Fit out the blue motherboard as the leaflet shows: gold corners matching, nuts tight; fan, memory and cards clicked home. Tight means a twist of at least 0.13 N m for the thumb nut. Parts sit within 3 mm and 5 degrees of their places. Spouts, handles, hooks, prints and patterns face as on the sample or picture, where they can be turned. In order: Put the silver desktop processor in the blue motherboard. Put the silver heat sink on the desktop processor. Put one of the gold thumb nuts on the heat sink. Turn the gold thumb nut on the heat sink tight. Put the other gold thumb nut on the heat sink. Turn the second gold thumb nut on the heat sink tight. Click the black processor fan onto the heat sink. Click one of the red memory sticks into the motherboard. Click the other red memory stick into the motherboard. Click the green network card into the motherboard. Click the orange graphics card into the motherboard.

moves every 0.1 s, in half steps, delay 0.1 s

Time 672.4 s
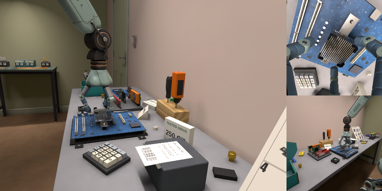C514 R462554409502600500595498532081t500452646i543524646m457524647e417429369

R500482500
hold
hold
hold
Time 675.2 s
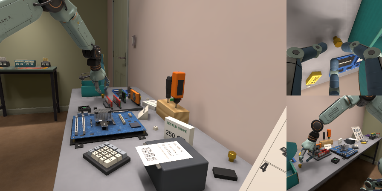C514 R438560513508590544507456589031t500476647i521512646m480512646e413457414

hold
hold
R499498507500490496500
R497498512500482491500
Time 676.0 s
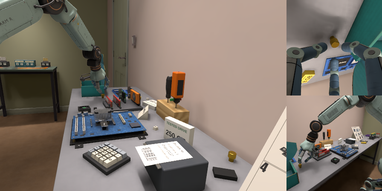C514 R438560515509589544497456590031t500476647i521512646m480512646e413459416

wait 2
R501514506
R503528514503500501500
R502532517
R503530514
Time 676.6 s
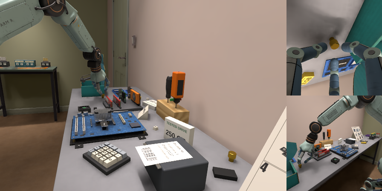C514 R438562516508589545497455589031t500476647i521512646m480512646e413461417

R501524511
R502518508
R501514506
R502508504
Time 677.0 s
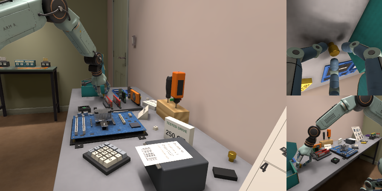C514 R439568519508589545497455589031t500476647i521512646m480512646e414466420

R501504502
hold
hold
Rt500505500i497498500m504498500
hold
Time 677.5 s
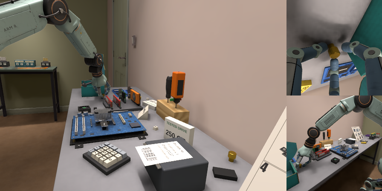C514 R439569519508589545497455589031t500477647i521512646m480512646e414467421

Rt500505500i496498500m504498500
Rt500505500i496498500m504497500
Ri496498500m504497500
Rt500501500i496498500m501499500
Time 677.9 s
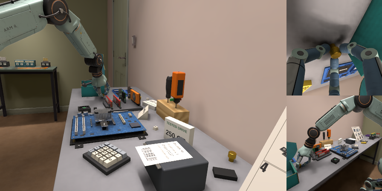C514 R439569519508589545497455589021t500483647i517510646m484510647e414467421

Rt500503498i497498498m504498498
Rt500506497i493496496m508496496
Rt500509496i490494494m512494494
hold
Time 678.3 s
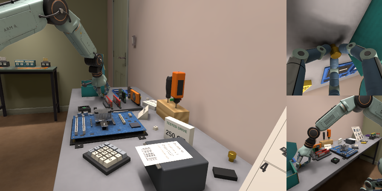C514 R439569519508589545497455589018t500484646i516509646m485509646e414467421

hold
R498492496
R498484492
R498474487
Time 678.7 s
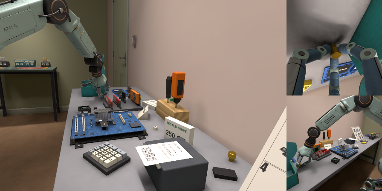C514 R439568519508589545497455589017t500485646i516508646m485508646e414466420

R499468485
R497464484
R497466484
R497478490
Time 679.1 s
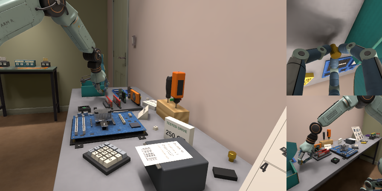C514 R438561516508589545497455589017t500485646i516508646m485508646e413461417

R500494496
hold
hold
R502488486496510506500
